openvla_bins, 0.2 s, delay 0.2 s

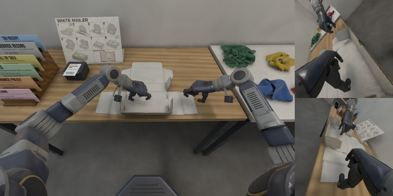R 239 7 676, -14 57 81, -92 -38 11, 30, tips 15 16 107, 16 78 108, 6 44 74, -10 41 66, -22 39 59. L -40 9 698, -1 51 86, -100 7 -5, 41, tips 15 -8 117, 15 -85 118, 6 -43 74, -10 -40 66, -21 -39 60. Base. Head 0 52. Camera 1376, 0 -62 -79

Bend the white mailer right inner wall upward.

131 131 132 129 130 130 82 128 128 128 128 128 128 128 128 128 128 128 128 128 128 128 128 128 128 128 128 128 110 128 128 128 128 128 128 128 128 128 128 128 128 128 128 128 128 128 128 128 128
